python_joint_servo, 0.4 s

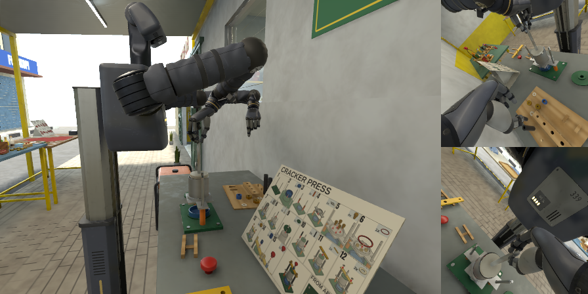R joints 111 2 -104 105 -34 83 71, 259 33 335, -3 -1 -100, -95 -31 3, 5, tips 15 39 123, 24 58 125, 6 60 125, -10 43 56, -22 42 51. L joints 94 49 -91 74 129 -89 -84, 541 251 332, 0 0 -100, 35 94 0, 16, tips 15 -25 124, 15 -69 125, 6 -44 74, -10 -40 66, -21 -39 59. Torso joints 849. Base. Camera 162 -871 466, 20 97 -17, 98 -20 1
right.servo_j([1.937, 0.034, -1.814, 1.834, -0.592, 1.442, 1.244])
right.gripper.move(0.005)
right.move_thumb(0.015, 0.039, 0.123)
right.move_index(0.024, 0.058, 0.125)
right.move_middle(0.006, 0.060, 0.125)
right.move_ring(-0.010, 0.043, 0.056)
right.move_little(-0.022, 0.042, 0.051)
left.servo_j([1.637, 0.847, -1.593, 1.295, 2.246, -1.546, -1.471])
left.gripper.move(0.016)
left.move_thumb(0.015, -0.025, 0.124)
left.move_index(0.015, -0.069, 0.125)
left.move_middle(0.006, -0.044, 0.074)
left.move_ring(-0.010, -0.040, 0.066)
left.move_little(-0.021, -0.039, 0.059)
torso.move(0.849)
base.move(0.000, 0.000, 0.000)

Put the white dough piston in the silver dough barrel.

right.servo_j([1.929, 0.032, -1.819, 1.834, -0.596, 1.437, 1.242])
right.gripper.move(0.000)
right.move_thumb(0.017, 0.054, 0.118)
right.move_index(0.022, 0.051, 0.123)
right.move_middle(0.005, 0.052, 0.121)
right.move_little(-0.021, 0.041, 0.051)
left.servo_j([1.637, 0.848, -1.593, 1.297, 2.246, -1.546, -1.471])
left.move_little(-0.021, -0.040, 0.059)
